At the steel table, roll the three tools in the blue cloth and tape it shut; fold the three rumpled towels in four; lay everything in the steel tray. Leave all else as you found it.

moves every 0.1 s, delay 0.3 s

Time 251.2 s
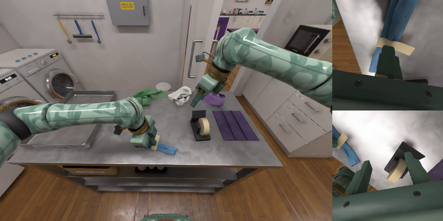C545 R534575340476596512566507574060e607537293 L488611311527596506519489597000e402556294 E500545

R512496502502516496500 L498501499501500508500
R511496502502516497500 L499502499501500508500
R510496502502515497500 L499501499502501507500
R509497501501512497500 L499501499502501506500
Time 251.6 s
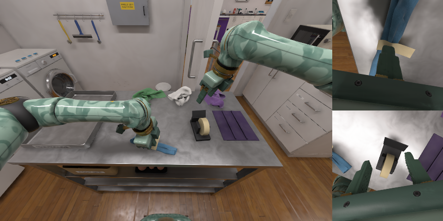C545 R542572342488597521581497558060e608532291 L487611311515599508520489597000e408552298 E500545

R506498500501508498500 L499500499501500504500
R504499500501505499500 L499500499500500503500
R502499500500503500500
hold
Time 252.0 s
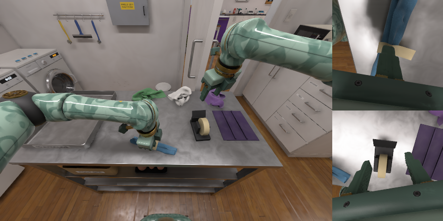C545 R546571342498597525592492539060e608528291 L487612311504599510522489597000e413549301 E500545

hold
hold
hold
L501500499501500500500
